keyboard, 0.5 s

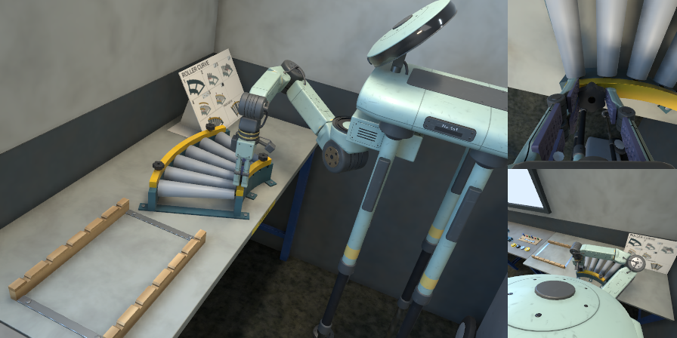R 70 765 1176, 0 100 0, 17 0 99, 33. Base. Camera 1668, 7 53 85, 99 -14 0

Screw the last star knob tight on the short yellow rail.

> s1 e64 x10
